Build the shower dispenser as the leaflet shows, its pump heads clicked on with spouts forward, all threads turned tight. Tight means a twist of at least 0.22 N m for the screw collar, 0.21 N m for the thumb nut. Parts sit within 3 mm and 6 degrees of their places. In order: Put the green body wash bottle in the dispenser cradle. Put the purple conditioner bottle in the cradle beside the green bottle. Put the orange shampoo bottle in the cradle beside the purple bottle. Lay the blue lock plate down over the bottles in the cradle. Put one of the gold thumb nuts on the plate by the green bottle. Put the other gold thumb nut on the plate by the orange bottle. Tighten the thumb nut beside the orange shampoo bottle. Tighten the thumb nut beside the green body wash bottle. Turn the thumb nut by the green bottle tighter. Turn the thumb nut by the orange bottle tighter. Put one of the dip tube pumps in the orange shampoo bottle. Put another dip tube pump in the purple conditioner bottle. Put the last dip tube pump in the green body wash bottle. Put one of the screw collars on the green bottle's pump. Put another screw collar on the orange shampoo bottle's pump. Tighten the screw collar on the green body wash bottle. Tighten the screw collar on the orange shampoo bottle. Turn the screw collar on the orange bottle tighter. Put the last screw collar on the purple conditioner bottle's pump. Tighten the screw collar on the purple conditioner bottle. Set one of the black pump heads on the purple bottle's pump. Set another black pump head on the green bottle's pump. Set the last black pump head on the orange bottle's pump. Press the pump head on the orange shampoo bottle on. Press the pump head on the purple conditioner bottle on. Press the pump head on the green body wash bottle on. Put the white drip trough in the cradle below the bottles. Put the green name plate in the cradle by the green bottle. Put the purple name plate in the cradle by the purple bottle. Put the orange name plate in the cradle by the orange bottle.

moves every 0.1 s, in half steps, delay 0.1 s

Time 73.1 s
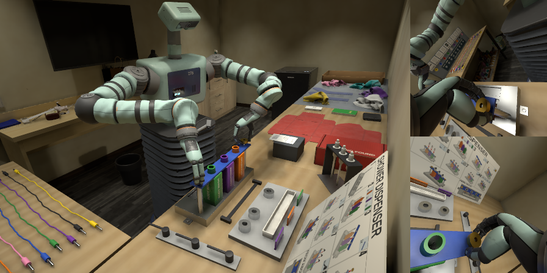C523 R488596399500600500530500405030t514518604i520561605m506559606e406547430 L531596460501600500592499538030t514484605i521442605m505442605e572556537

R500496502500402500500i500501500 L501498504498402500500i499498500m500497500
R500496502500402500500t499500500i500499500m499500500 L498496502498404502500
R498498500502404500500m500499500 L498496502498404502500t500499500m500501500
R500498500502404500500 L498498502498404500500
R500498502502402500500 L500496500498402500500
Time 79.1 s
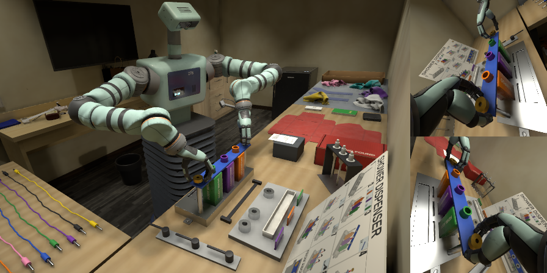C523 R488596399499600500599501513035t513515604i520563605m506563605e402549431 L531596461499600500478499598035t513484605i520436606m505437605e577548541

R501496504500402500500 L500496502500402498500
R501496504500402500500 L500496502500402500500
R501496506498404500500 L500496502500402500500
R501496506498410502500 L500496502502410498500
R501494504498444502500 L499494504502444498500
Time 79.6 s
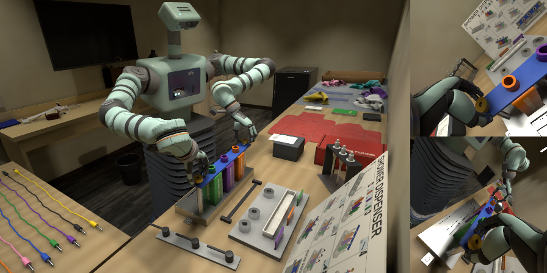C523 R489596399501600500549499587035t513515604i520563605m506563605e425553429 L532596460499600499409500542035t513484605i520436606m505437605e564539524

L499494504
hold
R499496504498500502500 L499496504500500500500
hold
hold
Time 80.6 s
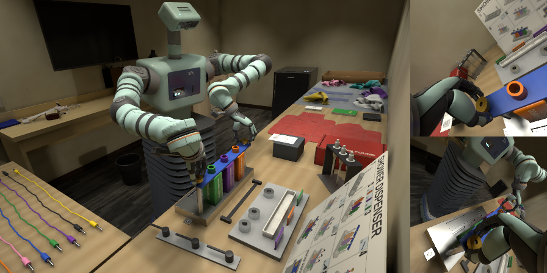C523 R489596399500600500535500594031t513517604i520561605m506561605e434551429 L531596461500600500404500526030t513482605i520439606m505439605e558534520

R501498504500508500500t500501500i500495500m500495500 L500498502500508500500t500495499i500506499m500505500
R501496504500514500500t500499500i500495500m500495500 L500496502500514500500t500500499i500502499m500505500
R499496504500526500500i500495500m500497500 L501496504500526500500t500495499i500503499m500501500
R499496504498550500500t500499500m500500499 L499498504500550500500t501487497i499506499m500503498
R499496504498580500500t501508499i499497499m499496498 L498498502500580500500t501484496i499508498m500505497
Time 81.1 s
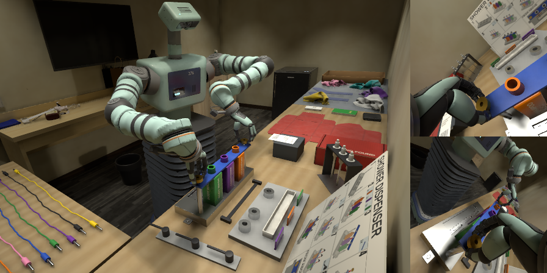C523 R489596400499600500551501586025t512518604i521554606m506556606e430552429 L532596461500600500410500543024t513479604i520443605m505443606e561536522

R498496502500598498500t501516497i498494498m499492497e401500502 L498498502500598500500t501485496i499509498
R498496500500604498500t502521494i498491497m499489496 L498498502498604500500m500506498
R498496500500606498500m500489496 L498498502500604500500t503484495i499510497m500507497
R498496500500606498500t501519494i499489496m500487495 L498498502500604500500t503482494m500508497
R496496501499606496500 L498498502500606502500t503481494i498511497
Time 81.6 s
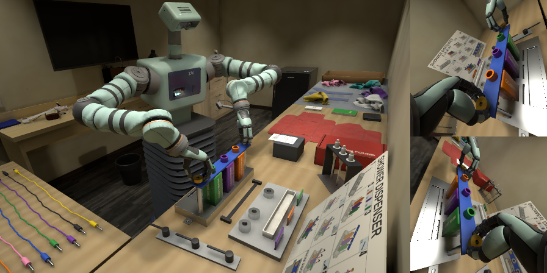C523 R489596400498600500600502510021t513522604i520554605m505557605e405551430 L532596461500600501482500598021t512477604i520443605m505443605e575549539

R496496503500606498500 L498498502500606500500t503481494
R496496503500604498500 L498498502498604500500
R496496501498604498500 L498496502498606500500
R494496503498606498500 L496496503500606500500
R494496503498608500500 L496496503500606500500
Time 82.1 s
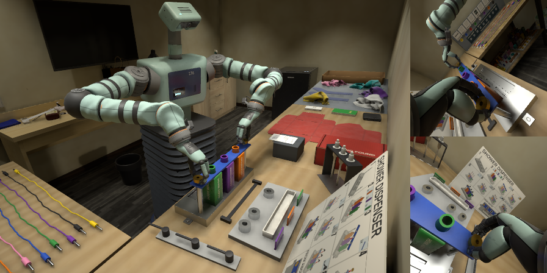C523 R489596400500600501562501422020t512523604i521554605m506557606e400544431 L532596460500600500573500568021t513477604i520443605m505443605e578552544

R494496503498606500500 L495496505498606500500
R494496503498606500500t501516495m499485494 L495496505498606500500
R495496505498606500500 L495496505500604498500
R495496505498606502500 L495496505500606498500
R495494507498580502500 L495496505500582498500
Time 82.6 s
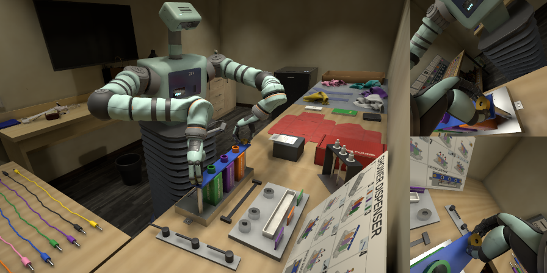C523 R489597399501600500457500410021t515522604i522554605m506556605e424543427 L532596460499600500594501465021t513477604i519443605m505444604e559552522

R495492507498538500500 L495496507500538498500
hold
R498494509t497518495 L497496507
hold
hold
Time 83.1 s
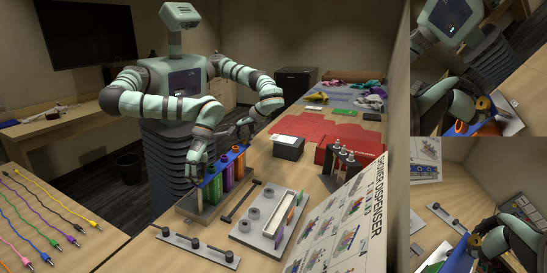C523 R489597399501600499443500418021t515522604i522554605m506556605e428541428 L532596460499600500587501450021t514477604i519443605m505444604e555551518

R497494507500494502500t498509498i498495499m499494498 L497496507500494498500t500490498i500506499m500504499
R498496509500484502500t500500499i500500501m500499500 L497496507500482498500t500499500i500500501m500501500
R498496509500452500500t500499500i500501500m500501500 L498498509500452500500t500501500i500499500m500499500
R497496507502418500500t499498500i500501500m500501500 L499498506500420500500t501501500i499498500m500498500
R499496504500404500500t499498500i500501499m500502500 L501498506500404500500t502500500i500497500m500497500
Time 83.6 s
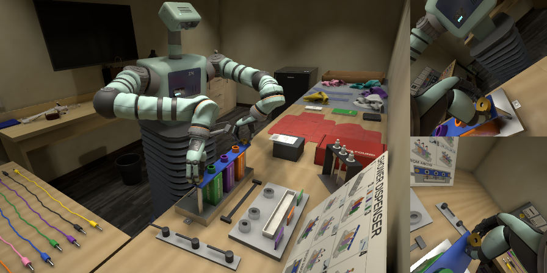C523 R489597399500600500466500406024t516520604i522557606m506557606e424543428 L531596460500600500597500474025t512481605i520443606m505444605e560552522

R501496504500402500500t500497500i500501499m500503500e424510508 L501498504498402500500t502500500i500496500m500496500e560510570
R501496504500402500500t499495500i499505499m500506499 L501498504498402500500t501503499i500495499m500496500
R501496504500402500500t498496500i498505499m500505499 L503498504500402500500t500504499m500496500
R500496502500402500500t498498500 L501496504498402502500t500503500i500498500
R498496500500402498500i499501500m500501500 L500496502498402502500
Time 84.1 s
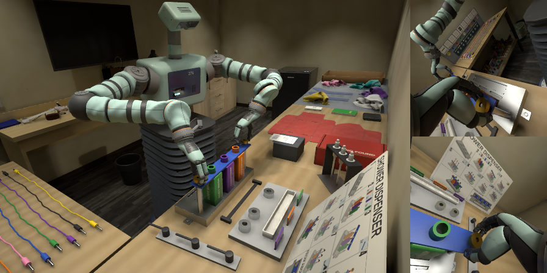C523 R489597400499600501555501417035t514516604i521563605m506563605e403545430 L532596461501600501578499563034t513484604i519437605m505438605e575553540

R498496500500402498500t499500500 L500496502498404500500
R500496498500402498500m500499500 L498498502498404500500t500499500e502480500
R500496498500404500500 L498496502498404502500
R500496500500404500500 L500496502500402502500
R501498504500402500500 L502496502500402500500
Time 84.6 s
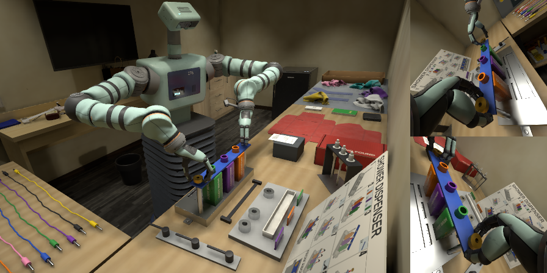C523 R488596399498600500600502494036t513515604i520563605m506563605e399547431 L531596461499600500497500600035t513485604i520437606m505437605e578546543

R501496504502402500500 L500496500500402498500
R501496504502402500500 L498496502500402498500
R501496504500402500500 L500496502500402500500
R501496506498402500500 L500496502502402500500
R501494506498410500500 L501496504502410498500
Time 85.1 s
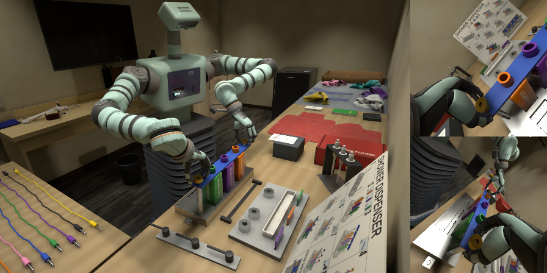C523 R489597399501600501556499583035t513515604i520563605m506563605e426552429 L532597460499600500413499549035t513485604i520437606m505437605e564537524

R501494504498444502500 L499494504500444498500
hold
hold
L499496504502500500500
hold
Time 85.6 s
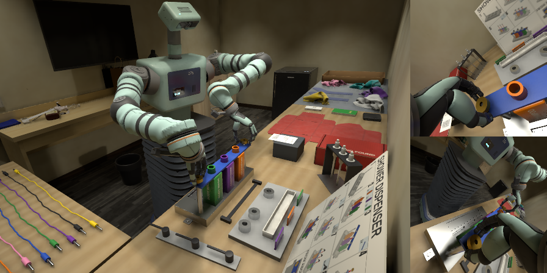C523 R489596399500600500534500594035t513515604i520563605m506563605e434551429 L531596461500600499404500526035t513485604i520437606m505437605e558533520

L500498502
hold
hold
Rt499505500i500496500m500495500 L501496504500502500500t499495500i500506500m500504501
R499496504498504500500 L501496504500504500500
R499496504500508500500i500496500 L501498504498506500500i500506500m500504500
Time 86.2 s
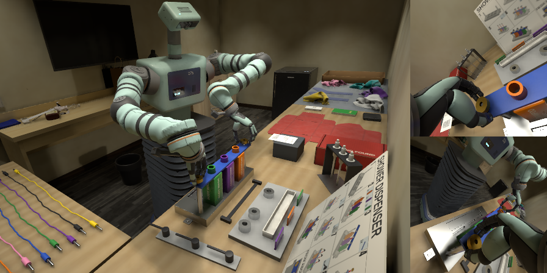C523 R489596399499600500534500594034t513516604i520563605m506562605e434551429 L532596460500600500404500527033t513484604i520438606m505438605e558533520

R499496504500510500500t500504500i500496500m500495500 L499498504498510500500t500496500i500506500m500506500
R501498504500520500500t500498500i500496500 L498498502500520500500t500496500i500501500m500506500
R499498504500536500500i500496500m500495500 L498498502500536500500t500498500m500501500
R499496504500564500500i500496500m499500500 L499498504500566500500t501493498i500506498m500503498
R498496502500592498500i500496500e402504500 L499498504500590500500t501486496i499510497m500506497
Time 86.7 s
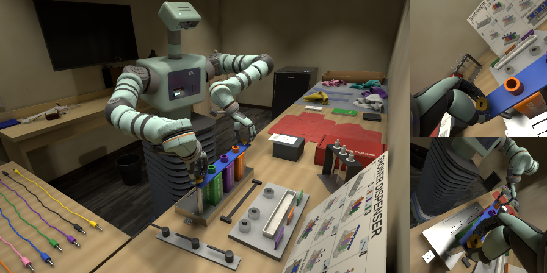C523 R489597399499600500551501586026t512518604i520556605m506556605e428552429 L532596460500600500410500543024t513479605i520442606m505443606e562535523

R498496502498602498500t501504500i499499500m499497499 L498498502500602500500t502481494i499513496m500510496
R496496503498604498500t501512498i499496499m500493498 L498498502500604500500
R498496500500606498500t502519495i498493497m500489496 L499498504498606500500t502481494
R496496501500606498500t502519495i499492497m500489496 L499498504498606500500
R496496503500604498500i499490497m499487495 L498498502500606500500t503482494m499510496
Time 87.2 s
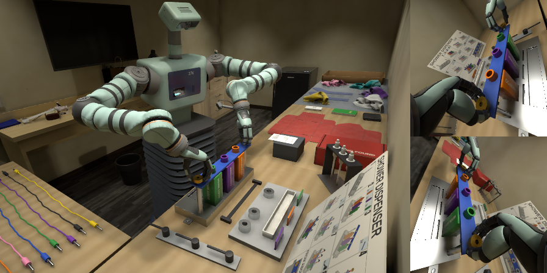C523 R489597400498600500600502509022t513521604i520554605m505556605e403549431 L532596461500600500482500598021t512477604i521443605m506443605e576547540

R496496503499604496500t501517495 L498496502500604500500
R496496503500606498500 L498496502500604500500
R496496503498606500500m500486495 L498496502500604500500
R496496503498606500500 L499496504500606500500
R494496503498606498500 L497496505498606500500
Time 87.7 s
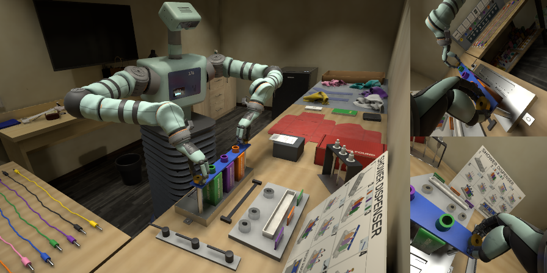C523 R489597400499600501562501421020t513523604i521555605m505557606e401543431 L532596460500600500573500568021t512477604i521443605m505444605e577551543

R494496503498606500500 L497496505498606500500
R497496505498606502500 L497496505500606500500
R497496505498606502500 L497496505500604500500
R495496505498598502500 L497496505500596498500
R495494507498560502500 L497496505500560498500t503481494i498513496m500508497
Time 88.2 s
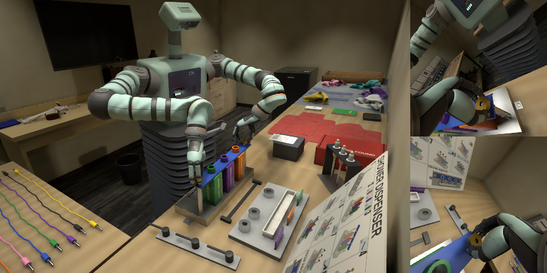C523 R489597399501600500466501406021t515523604i521555605m506556606e422543427 L532597460499600500597501474021t513477604i521443605m505444604e562552524

R497494507
Rt497517495
L497496507500500498500
hold
hold
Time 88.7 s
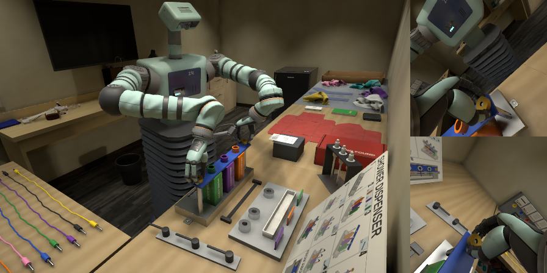C523 R489597399500600500443500418021t515522604i521555605m506556606e428541428 L532597460499600500586501450021t514478604i521444605m505445604e555550518

R497496507500496500500t498509498i499495499m500493498 L499496506500494500500t500490498i498506499m500503499
R497496507500484500500t501500500i500501500m500499500 L499496506500482500500t499500500i500500501m500500501
R497496507500450500500t500499500m500501500 L499496506500452498500t500501500i500499500m500499500e533528533
R497498507500418500500t499499500i500501500m500502500e435522500 L499498506500420498500t501501500i500498500m500498500
R499496504500406502500t499498500i500501500m500502500 L501498506498406500500t502501499i500497499m500498499
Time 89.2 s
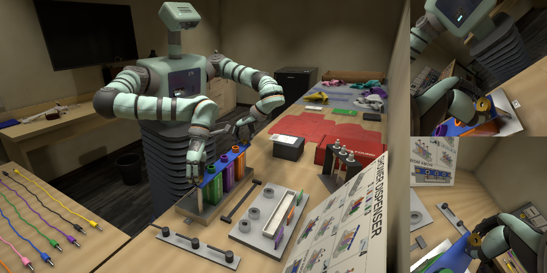C523 R489597399501600500466500406024t516520604i521557606m506557606e424543427 L531596460501600500597499475025t512481605i521443606m505444605e559553522

R501494504500402500500t499498500i500501500m500503500 L501496504498402502500t502501500i500496500m500497500
R501496504500402500500t499495500i499505499m500507499 L501498504498402502500t501503500i500495500m500495500
R499496504500402500500t498496500i498505499 L501498504498402502500t500503500
R498496502500402498500m500503499 L501498504498402502500m501496501
R498496500500404498500t498499500i499501500 L500496502500404500500i499499500
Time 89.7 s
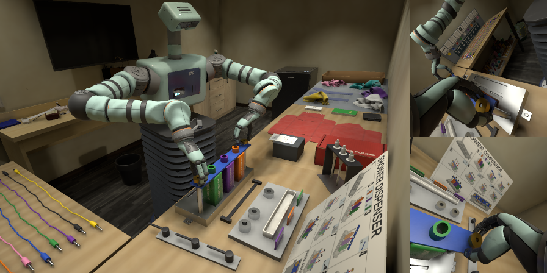C523 R489597400499600501556501417035t514516604i520563605m506564605e403545430 L532597461500600500578500563033t513484604i521437605m505439605e574557541

R498498500500404500500m500499500 L500496502500404500500
R500498498500404500500 L500498502498404502500
R500496500502404500500 L500496502498404502500
R500496500502402500500 L500496502500402500500
R500496502500400498500 L500496500500402500500
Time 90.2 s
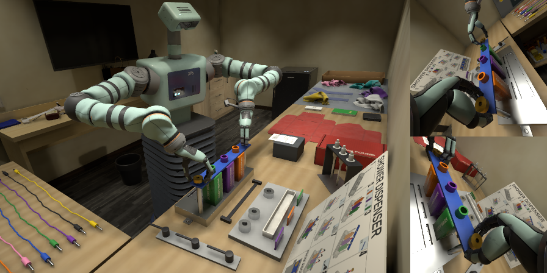C523 R488597399499600500600501503036t513516604i520563605m506564605e402548431 L532597461500600500488500599035t513484604i520437605m506437606e577550542

R501496504500402498500 L500496500498402500500
R503496504500402500500 L498496502500402498500
R501496504500402502500 L498496502502402498500
R501496506498404502500 L500496502502402500500e438444430
R501496506498410500500 L501496504500410500500
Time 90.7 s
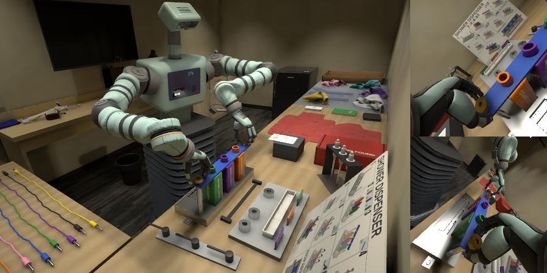C523 R488597399500600501564499577036t513516604i520563605m506564605e420553428 L531597460499600500418499557035t513485604i520437605m506437606e567544528

R501494504498444502500 L501494504500444498500
L499494504500480498500
L499496504
R499496504498500500500
R499496504
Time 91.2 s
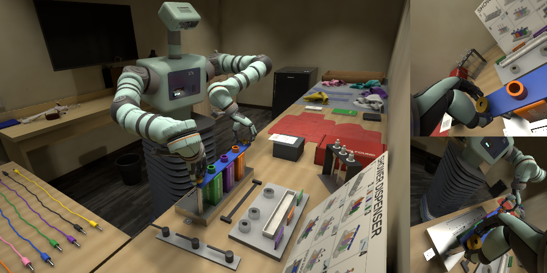C523 R489597399500600500535500594036t513516604i520563605m506564605e434551429 L532596461500600499404501526035t513485604i520437605m506437606e559535520

hold
hold
Rt500503500i500498500m500497500 L501498504500502500500t500498501i500503500m500503500
R499496504500504500500t500505500i500496500m500495500 L501498504500504500500t500495501i500505500m500506500
R499496504500508500500i500496500m500495500 L501496504500506500500t500495500i500505500
R499496504500510500500t500504500i500496500m500495500 L498496502500510500500t499494500i500506500m500506500
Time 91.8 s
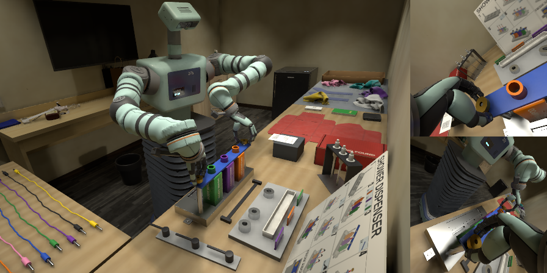C523 R489597399500600500536500593031t513518604i520562605m506561605e434551429 L532597461500600499404500528031t513483605i520439605m506440606e559535520

R499496504500520500500t500499500i500496500m500495500 L498496502500520500500t499494500i500506500m500506500
R499496504500536500500i500496500m500495500 L499498504500536500500t500499500i500501500m500502500
R499496504498564500500i500496500m499500500 L499498504500564502500t501492498i500504499m500505498
R499498504498590500500i500496500m500501500e404502500 L499498504500590502500t502484495i499508497m499508496
R498496502500602498500t500502500i500501500m500498499 L498498502500602500500t502480493i499511496m499511495
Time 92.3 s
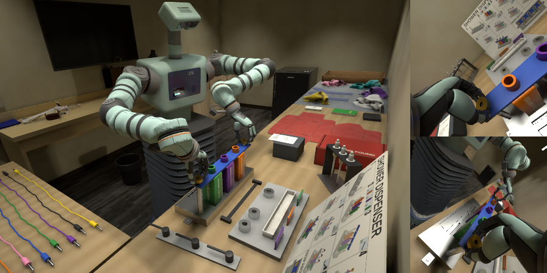C523 R489597399499600500563501578026t513518605i520556605m506557606e423552428 L532596461500600500417500556024t513479605i520442606m506443606e565541526

R498496500500606498500t501510498i499497499m500493498 L498498502498604500500
R498496500500606498500t501517496i499494498m500490497 L498498502498606500500m500510496
R496498503500604498500t502520494i499491497m499488496 L499498504500606500500
R496498503500604498500 L498496502500606500500
R496496503500604498500i499490497m499487495 L496496503498606500500
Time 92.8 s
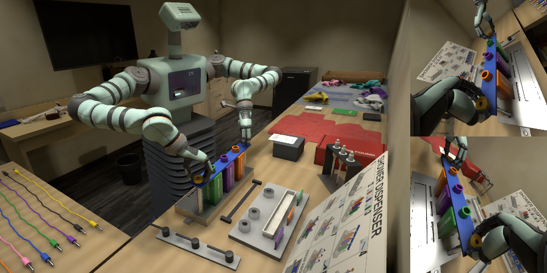C523 R489597400498600500599502490021t513522604i520555605m506556606e400546431 L532597461500600501502499600021t513477604i521443605m505444605e578551543

R496496503498606498500t501517495 L496496503498604500500
R496496503498606498500 L498496502500604500500
R496496503498606498500 L497496505500606500500
R494496503498606500500 L497496505498606500500
R495496505498606500500 L497496505498606500500
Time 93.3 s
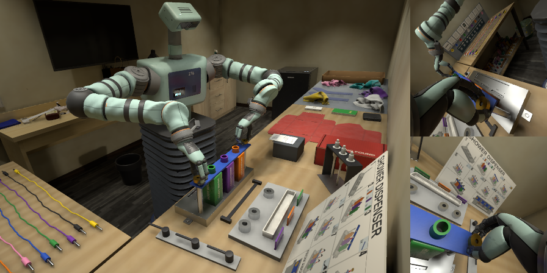C523 R489597399500600501545500411021t513523604i521555605m505557606e404543430 L532597460500600500585500552021t513477604i521443605m505444605e575555540

R497496505498606500500 L495496505500604500500
R495496505498606502500 L495496505500604498500
R495496505498598502500 L497494505500598498500
R497494507498560502500 L497494505500560498500
R497494507498520502500 L497496507500520498500
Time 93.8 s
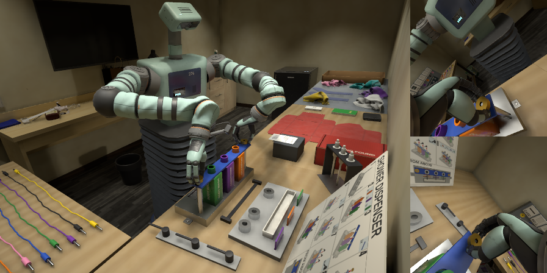C523 R489597399501600500450500413021t515522604i521555605m505556606e426541427 L532597460499600500590501457021t513478604i521443605m505445605e557552520

hold
Lt500487496i498507498m500505498
Rt498513496i498492498m500490496 L499494506500498498500t500490498i499506499m500504499
R497496507500494500500t499504499i499497499m500497499 L499496506500494498500t500496500i500502500m500502500
R497496507500484500500t500499500i500501500m500501500 L499496506500482500500t500501500i501500500m500500499
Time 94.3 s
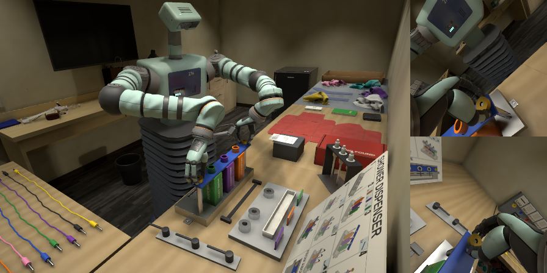C523 R489597399500600499443499418021t515522604i521555605m505556606e429540428 L532597460499600500587500450022t514478604i520443605m505445605e555551518

R497496507500452502500t500499500i500501500 L499496506500450500500i500499500m500499500
R497496507500418502500t499498500i500501500m500502500e433520500 L499498506500420500500t501501500i500498500m500498500
R499496504500406500500t499498500i500501500m500502500 L501498506500406500500t501501500i500497500m500497500
R501496504500402500500t499495500i500504500m500507500 L501498504498402500500t501503500i500495500m500494500
R500498502500402500500t499496500i499504499m500506499 L500498502498402500500
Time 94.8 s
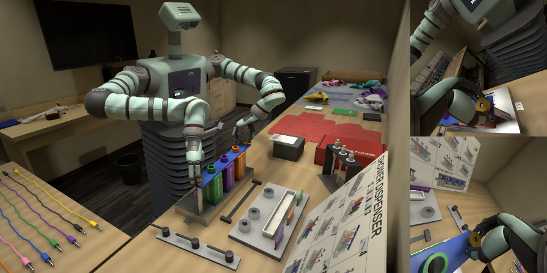C523 R488597400500600500493500400027t515520604i521560606m506559606e415544428 L531597461500600500600500502027t513482605i521441605m505442605e567555530

R500498502500404500500t498497500i499504499 L500496502498402502500t500502500e544490559
R498496502500404500500i499502500m500501500 L501498504498402502500t499501500i499499500
R498496500502402500500m500499500 L501498504498404500500
R498498500502402500500i500499500 L500496502498404500500
R500496500500404500500i500499500 L498496502498404502500
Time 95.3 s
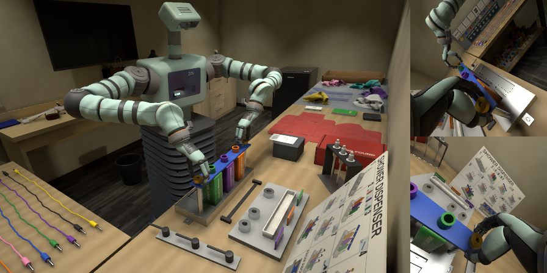C523 R489597400499600500576501436036t513516604i520564605m506564605e399544431 L532597461501600500558499582034t513484605i520437605m505437605e578551544

R500496500502404500500 L498498502500404502500e491492483
R500496500502404500500 L500496502500402502500
R500498502500402498500 L500496500498402500500
R501498504500402500500 L500496502500402498500
R501496504500402500500 L500496502500402500500
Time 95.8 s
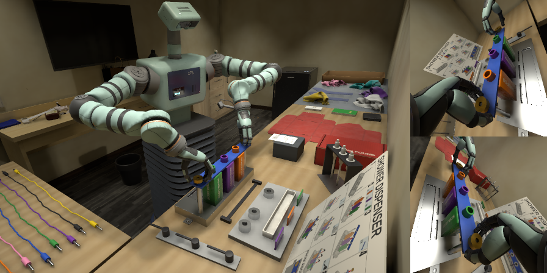C523 R488597399499600500597501522035t513516604i520563605m506563605e405550430 L531597461499600500470500595034t513484605i520437605m505437605e575547539

R503494504500402500500 L500496502500402500500
R501496506500404502500 L501496504502402498500
R501496506498410502500 L501496504502410498500
R501494504496444503500 L499494504500444498500
L499494504500480500500
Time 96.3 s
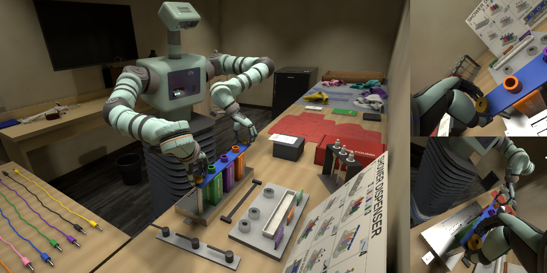C523 R489597399501600501542499591035t513516604i520563605m506563605e431551429 L532597460500600500406500535034t513484605i520437605m505437605e561536521

R499494504498498502500
hold
R499496504
hold
hold
hold
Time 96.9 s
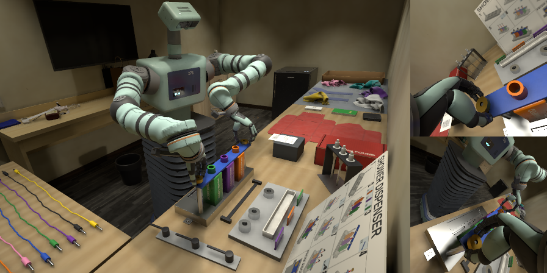C523 R489597399499600500535500594035t513516604i520563605m506563605e434551429 L532597461500600500404500526034t513484605i520437605m505437605e559534520

Rt500504500i500495500m500495500 L498498502500502500500t500494500i500504500m500505500
R499496504500504500500 L498498502500504500500
R499496504500508500500t500504500i500495500m500495500 L501496504500506500500t500494500i500504500
R501498504500510500500t500504500i500495500m500495500 L501496504500510500500t500495500i500504500m501505500
R501498504500520500500t500499500i500495500m500495500 L501496504500520500500t500500499i500504500m501500500
